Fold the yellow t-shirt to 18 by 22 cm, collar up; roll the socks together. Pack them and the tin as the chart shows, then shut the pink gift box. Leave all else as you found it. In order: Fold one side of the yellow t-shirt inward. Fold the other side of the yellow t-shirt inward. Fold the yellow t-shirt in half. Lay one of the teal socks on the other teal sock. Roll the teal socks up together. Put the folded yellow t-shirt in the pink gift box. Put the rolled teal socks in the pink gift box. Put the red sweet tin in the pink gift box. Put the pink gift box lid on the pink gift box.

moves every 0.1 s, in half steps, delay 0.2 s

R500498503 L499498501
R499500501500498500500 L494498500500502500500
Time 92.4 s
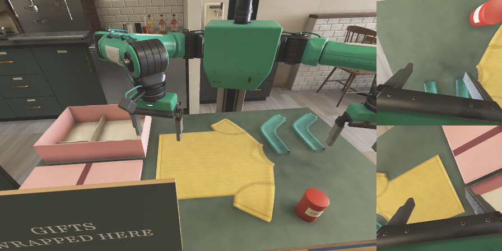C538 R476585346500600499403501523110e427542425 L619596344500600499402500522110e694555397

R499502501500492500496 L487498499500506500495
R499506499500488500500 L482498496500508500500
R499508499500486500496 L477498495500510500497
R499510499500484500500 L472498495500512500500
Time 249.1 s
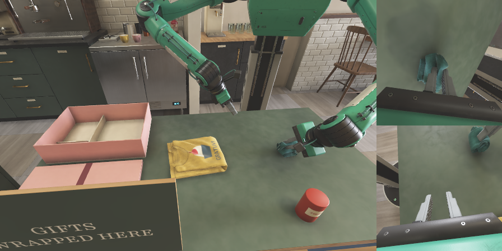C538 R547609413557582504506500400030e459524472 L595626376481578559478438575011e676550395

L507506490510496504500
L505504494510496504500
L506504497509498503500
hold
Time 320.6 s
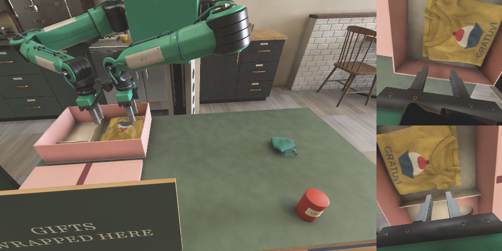C538 R404608400502600500505500400029e328548455 L442604400503600500495500600047e525522375

R493470504497508500504 L578464494500498503505e585476503
R486468506497510500500 L582474495500498503500
R478466506497512500500 L582486495500498503505
R468468511497514497500 L580494494500498503500
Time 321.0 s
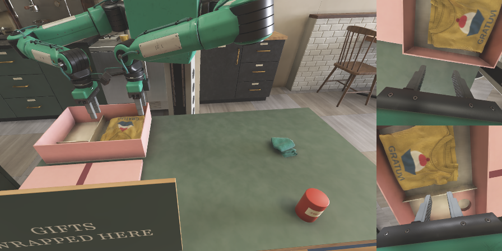C538 R402601401501600499501499400033e326544457 L457594398501600500493500600057e546515376

R462470514497514497504 L582498492500498503505
R457472517497514497500 L585500492500496503500e596500527
R452474518497516497500 L589500490500496503505e597498534
R448476520496516499500 L592500490499498504500e602502544
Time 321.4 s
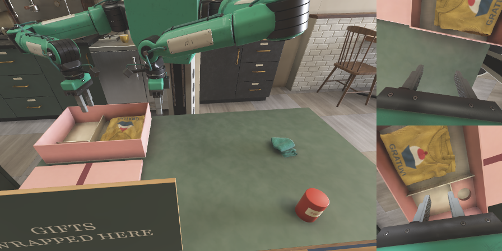C538 R394594403503600496491496400037e321540467 L475593396498600500491500600067e567515380

R447478518496516499504 L595500490499498504505
R450482518497516497500 L595500490500496503500
R452486518497516497500 L596500489500496503505
R455492521496520496500 L596502489500496503500e597506575
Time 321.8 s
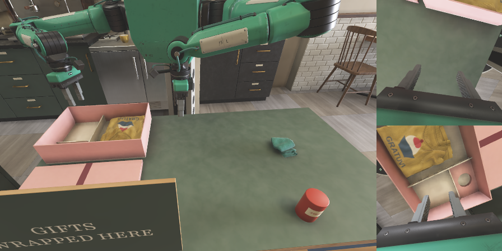C538 R384590406503600493480494402041e317537477 L492593394494600500490500599077e585516388

R460492522496522493505 L596502489499496501505
R460494525496522493500 L595502490499496501500
R460494525496522493503 L593502492500496503505
R460494525494520492500 L592500490499498504500
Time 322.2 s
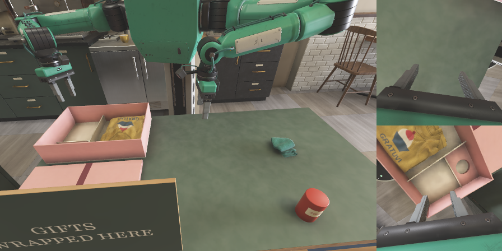C538 R374587411506599489466492406046e314534491 L513594391492600499487500599087e607518405

R461494527494520492500 L592502490499498504500
R463494531496522493500 L590506492
R464494532496522493505 L586508491500498500505
R463496531496520493500 L586512491499496501500
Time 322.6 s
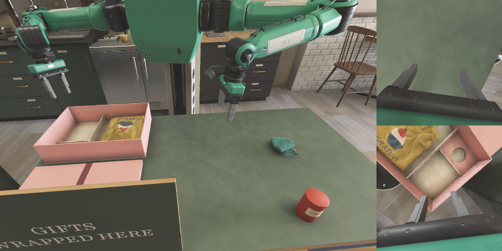C538 R364586416510598484450491414049e314530506 L534594389488599499485499599092e624523427

R464496532496520493500 L582514492499496501503
R466496533496520493500 L580516494499498501500
R468496533496518493504 L578518494
R468496533496518493500 L575520494499498501500
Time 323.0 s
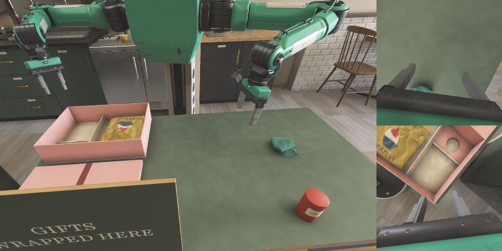C538 R355585424512597478435491425054e316524525 L555598386487599498482500598099e632527449

R470496532496518493500 L572520494500498503505e507510545
R473496532497516494500 L568520495e505512541
R473498532497516494504e518490548 L563522494500498500500e504510531
R474498530497514494500 L561520494499498501500
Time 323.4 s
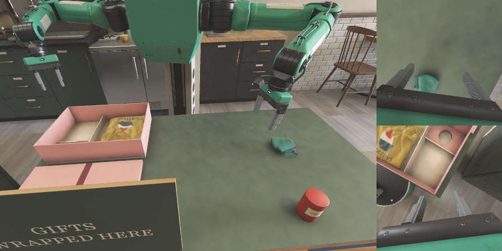C538 R349585430514595473426492433058e319520534 L570602385485599498482499598104e634528457

R475498529497514494500 L556520496499498501503
R480498527496512496500 L552518497
R481498526497512497500 L547516497
R481498523498510496500 L542514496499498501500
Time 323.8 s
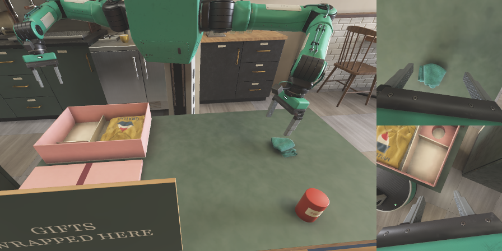C538 R343585438515594469418494443062e324517547 L585607383484599497480499598107e635530465

R484498520498508496503 L538514498
R486498517497508497500 L531512499
R489498514499508499500 L525508499
R493500510
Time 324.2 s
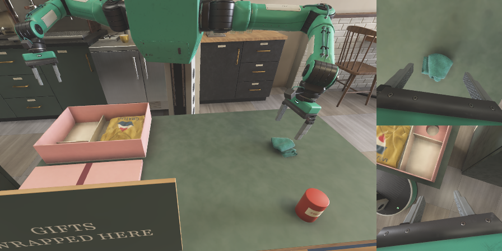C538 R339584442515593467414496449062e327515551 L593611382483598497479500598107e635530467

L504500501
hold
hold
hold
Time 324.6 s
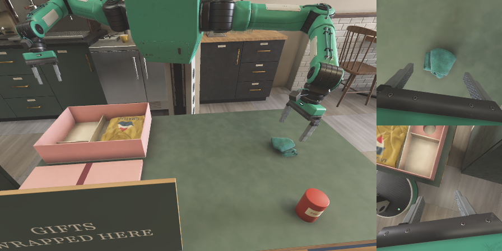C538 R338585444514593466412496452065e328514554 L596612382483598497479500598107e635530467

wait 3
R499498501 L496498502
hold
hold
R500500503
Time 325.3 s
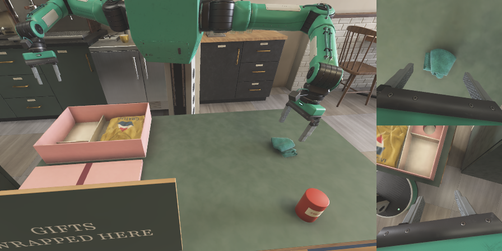C538 R338584444514593466412496452065e328514554 L596612382483598497479500598107e635530467

hold
L501500501
L501514501499500504500
L502530504499502510500
L502546504498504514500e498506496
L500556503495504514500
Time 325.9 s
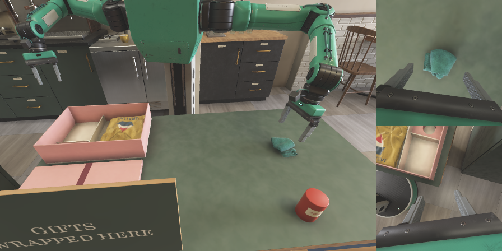C538 R338585444514593466412496452065e328514554 L596613382482598496479500598107e635530467

L501558501497504509500
L500558503
L499550501e499488463
L499536501e496488472
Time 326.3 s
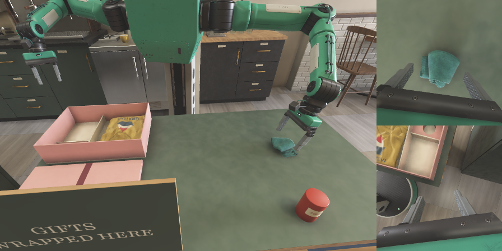C538 R338585444514593466412496452065e328514554 L596627382473596496483499599107e635530461

L499520504
hold
hold
hold
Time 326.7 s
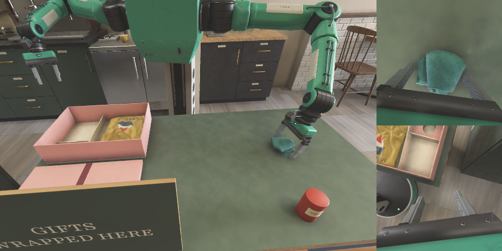C538 R338585444514593466412496452065e328514554 L596634382473596496483499599107e634528457

L500498500
L500502500497500500500
L500506500
L500506500
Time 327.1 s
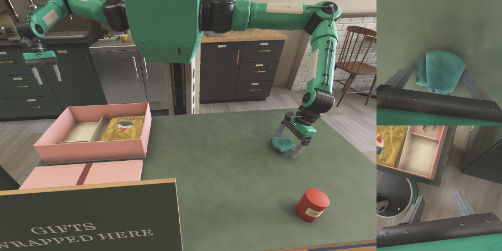C538 R338585444514593466412496452065e328514554 L596634382473596496483500599107e634528457

L500504500
L500504503
L500504503
hold
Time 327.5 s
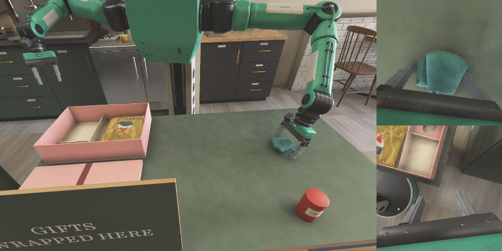C538 R338585444514593466412496452065e328514554 L596635382473596495483501599107e634528456

L500498503
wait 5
L500500500500498500497
hold
hold
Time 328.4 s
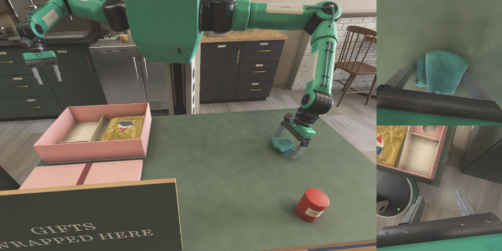C538 R338585444514593466412496452065e328514554 L596636382473596495483501599107e634528456

L500500503500500500497
hold
L500500503500500500497
hold
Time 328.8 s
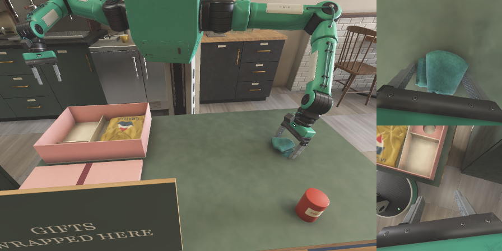C538 R338585444514593466412496452065e328514554 L596636382473596494482501598101e634528456

L500500500500500500497
hold
L499500501500500500497
hold
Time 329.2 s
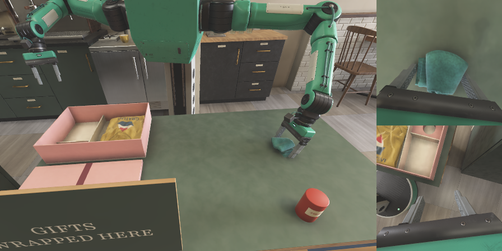C538 R338585444514593466412496452065e328514554 L596636382473596494482501598095e634528456

L500500503500502500497
hold
hold
hold
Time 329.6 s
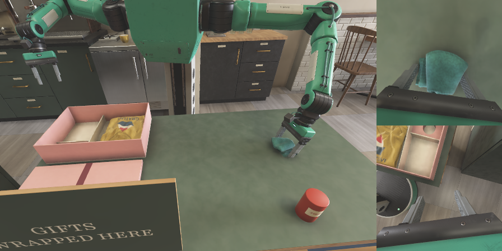C538 R338585444514593466412496452065e328514554 L596636382473596495483501598090e634528456

L500500500500500500497
hold
L499500501500500500497
hold
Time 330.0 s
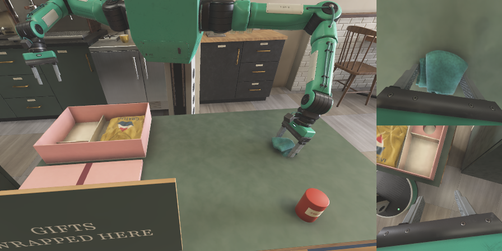C538 R338585444514593466412496452065e328514554 L596636382473596495483501598087e634528456

L500500503500500503497
hold
L500500503500500500497
hold
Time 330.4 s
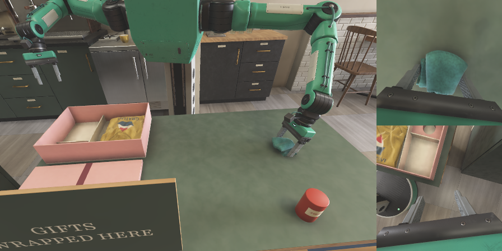C538 R338585444514593466412496452065e328514554 L596636382472596494483501598081e634528456

hold
L500500500500500500497
hold
L500500500500500500497
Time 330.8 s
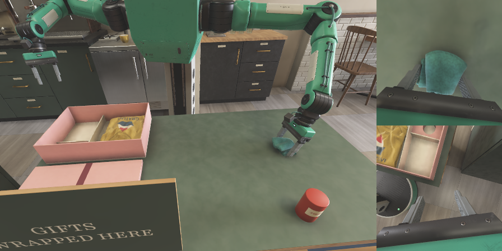C538 R338585444514593466412496452065e328514554 L596636382473596495483501598075e634528456

hold
L500500503500498500497
hold
hold
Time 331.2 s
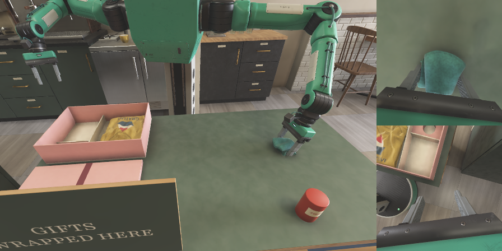C538 R338585444514593466412496452065e328514554 L596636382473596494482501598069e634528456

L501500501500500500497
hold
L500500500500500500497
hold
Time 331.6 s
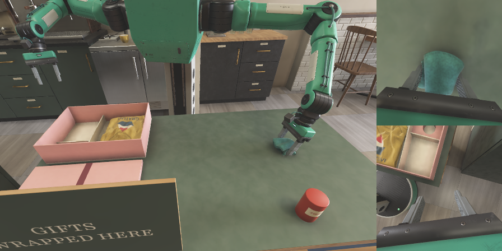C538 R338585444514593466412496452065e328514554 L596636382473596494482501598067e634528456

L500500503500500500497
hold
L500500503500500500497
hold
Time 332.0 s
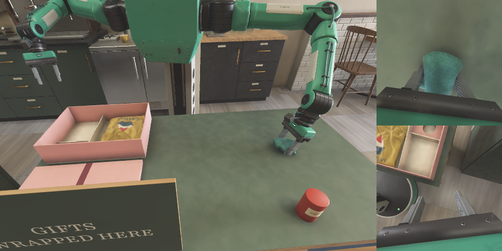C538 R338585444514593466412496452065e328514554 L596636382473596494482501598061e634528456

L499500501500502500497
hold
L500500500500500500497
hold
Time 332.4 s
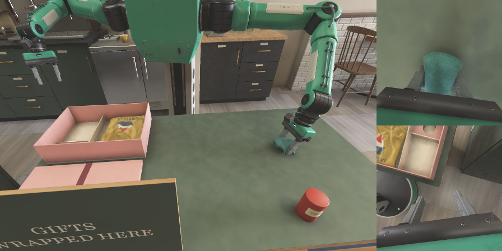C538 R338585444514593466412496452065e328514554 L596636382473596494483501598055e634528456

hold
hold
L500500503500500500497
hold
L500500503500500500497
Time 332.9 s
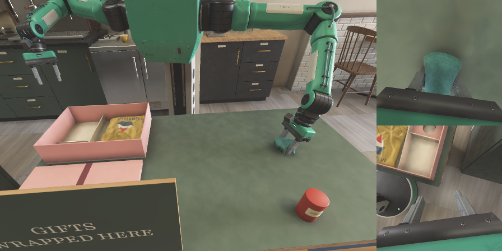C538 R338585444514593466412496452065e328514554 L596636382473596494482501598049e634528456

hold
L500500500500500500497
hold
L500500500500500500497
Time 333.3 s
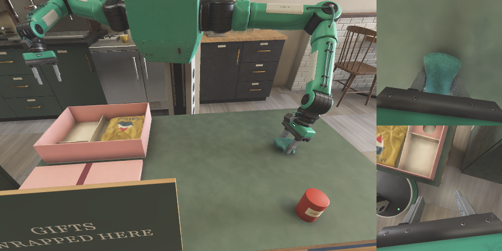C538 R338585444514593466412496452065e328514554 L596636382473596495482501598044e634528456

hold
L499500501500500500497
hold
L500500503499500501497
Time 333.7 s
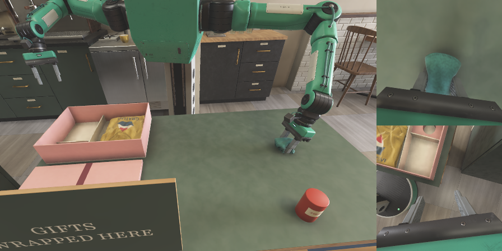C538 R338585444514593466412496452065e328514554 L596636382473596495482501598038e634528456

hold
L500500503500500500497
hold
L500500500500500500497
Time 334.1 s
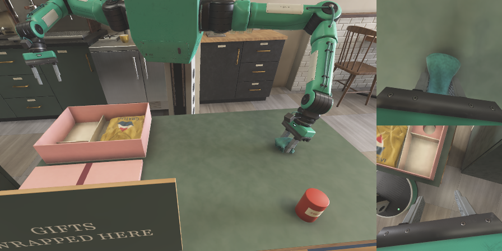C538 R338585444514593466412496452065e328514554 L596636382473596494482501598033e634528457

L500498500
L500498500500500500497
hold
L500500500500500500497
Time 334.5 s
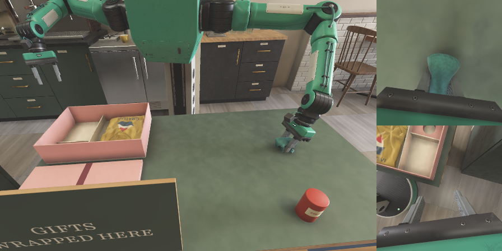C538 R338585444514593466412496452065e328514554 L596636382473596495482501598029e634528456

hold
hold
L500498503
hold
hold
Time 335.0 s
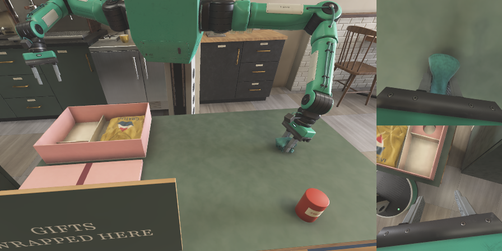C538 R338585444514593466412496452065e328514554 L596636382473596495482500598027e634528456

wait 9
L500498500500500500497
hold
L500494503
L500488503
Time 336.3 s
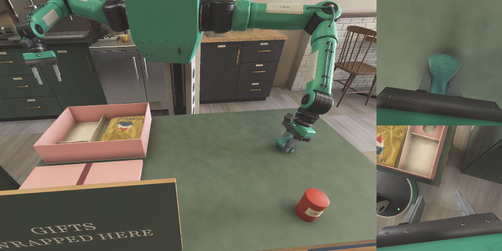C538 R338585444514593466412496452065e328514554 L596635382473596495482500598025e634528456

L500480503500500500497
L500472503
L500462500
L500458500
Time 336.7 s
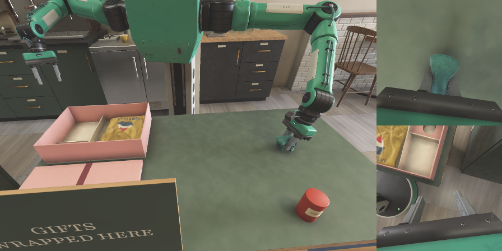C538 R338585444514593466412496452065e328514554 L596632382473596495482500598024e634528459

L500470500
hold
hold
hold
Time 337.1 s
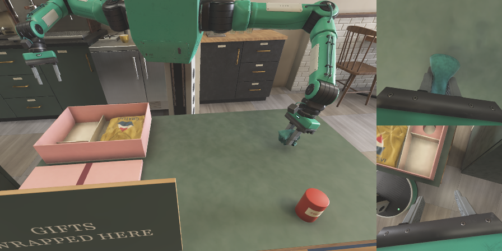C538 R338585444514593466412496452065e328514554 L596626382473596495482500598024e635528462

L500498503
hold
hold
hold
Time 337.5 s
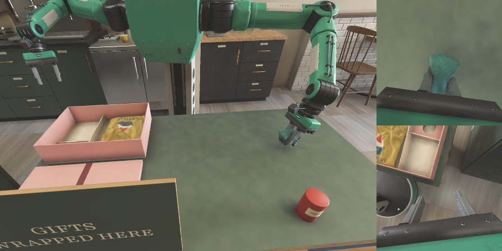C538 R338585444514593466412496452065e328514554 L596626382473596495482500598024e635528462

hold
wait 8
L496486502
L492474503
L487466505
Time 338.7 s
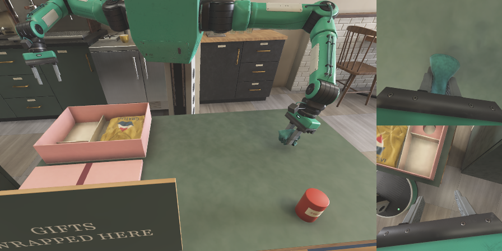C538 R338585444514593466412496452065e328514554 L596625382473596495482500598024e635528463

L486462503
L483460503
L479458505
L476460505
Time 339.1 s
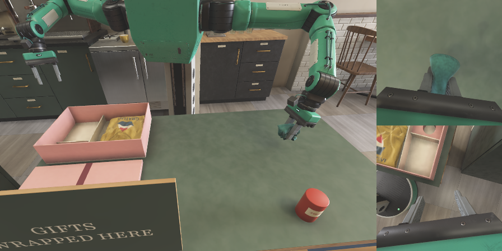C538 R338585444514593466412496452065e328514554 L593617382473596495482500598024e635528466

L473464505
L469470507500502500500
L463476507503502500500
L456478505503502500500
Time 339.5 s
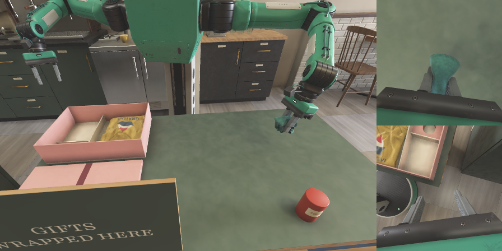C538 R338585444514593466412496452065e328514554 L587610383473596495482500598024e635528468

L451480506503502500500
L445480506503502503500
L439480506503502503500
L431482506503502500500
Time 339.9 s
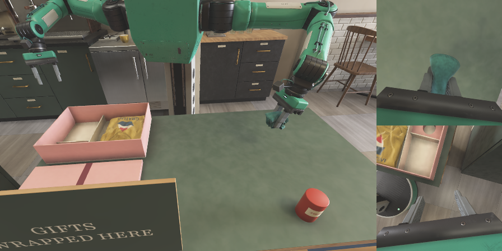C538 R338585444514593466412496452065e328514554 L576605384473596497484498599024e635527463

L425482506503504500500
L419482504504504501500
L415484505504502501500
L411486507503502500500
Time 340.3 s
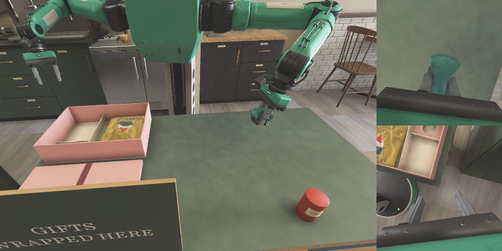C538 R338585444514593466412496452065e328514554 L559601385472596501486495599024e633527453

L407486508503504500500
Re500502500 L405488507504504501500e471492417
L404490508e464490413
L405490510503502503500e457492415
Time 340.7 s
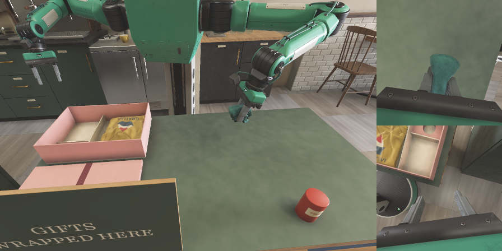C538 R338585444514593466412496452065e328514554 L538598387473596504489492599024e628526436

L404492514504504501500e452496411
L407494514504504501500e447496414
L407496514504502501500e438492414
L408496515503502503500
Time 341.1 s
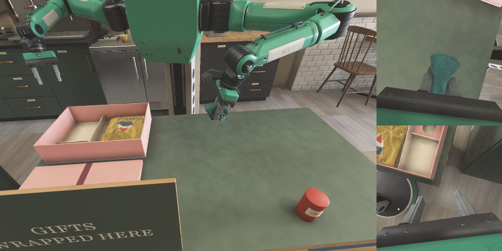C538 R338585444514593466412496452065e329514554 L517597389472596508491490599024e617525417

L407496517503504503500
L406496518504504501500
L407496517
L406496518504504501500e412500433
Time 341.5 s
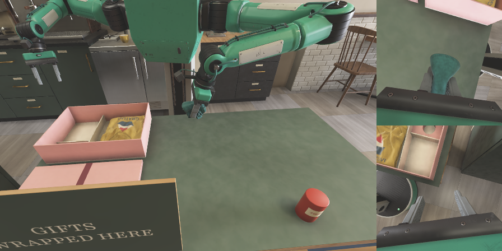C538 R338585444514593466412496452065e329514554 L499596392472595510493487599024e606524403

L404496520e408496437
L404496520503502503500e401500445
L407496520503504503500e407506453
L407498520504504501500e403510457
